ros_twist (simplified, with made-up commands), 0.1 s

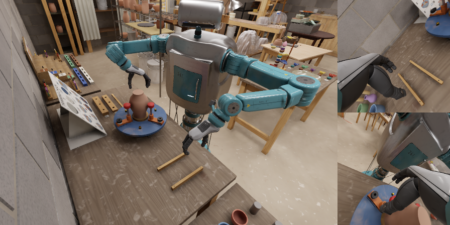R 351 -180 221, 0 0 -100, -84 55 0, 80, tips 15 -1 124, 24 94 126, 6 94 125. L 477 300 172, 0 -1 -100, -92 39 0, 64, tips 15 -7 124, 24 -86 126, 6 -86 126. Base. Camera 910 509 706, -61 -50 -61, -65 76 3

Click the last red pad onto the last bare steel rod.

right_twist: {linear: {x: -0.126, y: -0.161, z: -0.043}, angular: {x: 0.00, y: 0.00, z: 0.00}}
right_gripper: {position: 0.080}
right_thumb: {thumb_x: 0.000, thumb_y: 0.000, thumb_z: 0.000}
right_index: {index_x: 0.000, index_y: 0.000, index_z: 0.000}
right_middle: {middle_x: 0.000, middle_y: 0.000, middle_z: 0.000}
left_twist: {linear: {x: 0.000, y: 0.000, z: 0.000}, angular: {x: 0.00, y: 0.00, z: 0.00}}
left_gripper: {position: 0.064}
left_thumb: {thumb_x: 0.000, thumb_y: 0.000, thumb_z: 0.000}
left_index: {index_x: 0.000, index_y: 0.000, index_z: 0.000}
left_middle: {middle_x: 0.000, middle_y: 0.000, middle_z: 0.000}
cmd_vel: {linear: {x: 0.000, y: 0.000}, angular: {z: 0.00}}
